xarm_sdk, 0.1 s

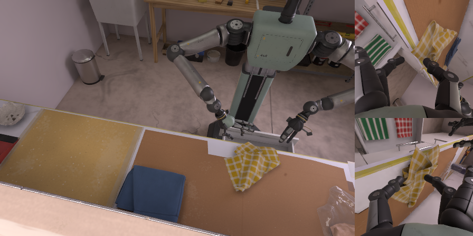R 490 -114 930, 18 67 -72, -14 74 66, 44, tips 0 -32 145, 23 102 129, 0 30 146, -23 103 129. L 434 150 893, 60 -44 -67, 54 -39 74, 40, tips 0 30 145, 23 -100 132, 0 -28 146, -23 -101 131. Base. Camera 1230 -285 1979, -59 -14 -79, -23 97 1
right.set_servo_cartesian([490.1, -114.0, 929.8, 137.5, 13.3, 178.8])
right.set_gripper_position(299)
right.move_thumb(0.0, -31.7, 144.9)
right.move_index(23.0, 102.2, 129.1)
right.move_middle(0.0, 30.3, 146.3)
right.move_ring(-23.0, 102.6, 129.0)
left.set_servo_cartesian([434.4, 150.3, 893.1, 132.2, 0.1, 53.9])
left.set_gripper_position(272)
left.move_thumb(0.0, 29.9, 144.9)
left.move_index(23.0, -99.6, 131.8)
left.move_middle(0.0, -28.2, 146.1)
left.move_ring(-23.0, -100.9, 130.8)
base.move(0.0, 0.0, 0.0)

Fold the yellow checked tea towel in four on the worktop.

right.set_servo_cartesian([479.8, -107.7, 918.0, 135.5, 11.4, 174.6])
right.move_thumb(0.0, -31.9, 144.9)
right.move_index(23.0, 101.9, 129.4)
right.move_middle(0.0, 30.4, 146.2)
right.move_ring(-23.0, 102.3, 128.7)
left.set_servo_cartesian([434.4, 150.7, 890.6, 131.3, 0.1, 52.9])
left.set_gripper_position(271)
left.move_thumb(0.0, 29.6, 144.9)
left.move_index(23.0, -103.3, 128.2)
left.move_middle(0.0, -28.1, 146.0)
left.move_ring(-23.0, -102.8, 128.6)
base.move(0.1, 0.0, 0.0)
